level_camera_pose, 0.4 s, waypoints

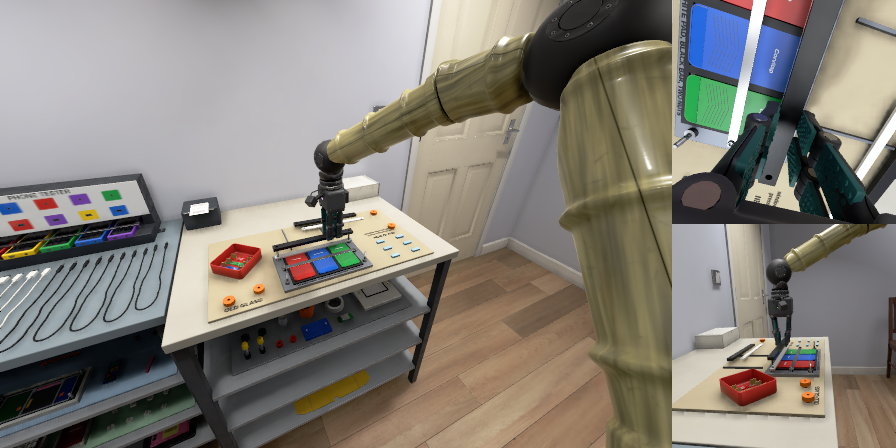R -11 399 655, 2 100 1, -40 -1 92, 20. Camera 474, 0 50 87, 100 0 0
R497600414502600501460499592020

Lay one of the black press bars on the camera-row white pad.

R497602414500600501460499592014
